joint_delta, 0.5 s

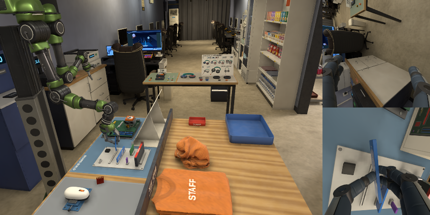R joints 27 4 80 -11 -105 -28, 433 -404 891, 28 -1 -96, 96 0 28, 0, tips 0 -7 143, 12 9 146, -12 9 146. L joints 66 -6 123 0 -106 -1, 265 635 1122, 32 71 -62, -25 -57 -78, 126, tips 0 75 145, 12 -74 147, -12 -74 147. Torso joints 828. Base. Camera 502 -1632 1624, 18 90 -39, 98 -22 -5

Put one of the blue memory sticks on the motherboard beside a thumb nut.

R387488523450521360501t500536472i500467479m500466478 B500500500
